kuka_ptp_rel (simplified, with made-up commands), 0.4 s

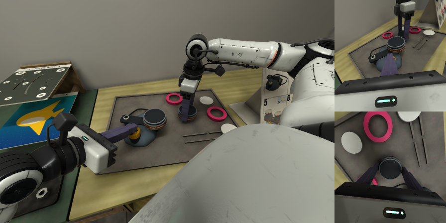R joints 126 84 -122 118 -85 92 9, 359 -402 38, 0 0 -100, -40 91 0, 85. L joints 44 15 -54 118 54 -62 0, 397 -159 91, 21 -86 -47, -97 -23 -1, 0. Torso joints 338. Base. Head -44 43. Camera 128 -57 413, 53 -51 -68, -69 -72 0

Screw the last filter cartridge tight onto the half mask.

R: PTP_REL {A1 0.34, A2 -0.09, A3 0.58, A4 0.02, A5 0.37, A6 0.66, A7 0.08}
R: GRIP(73.5)
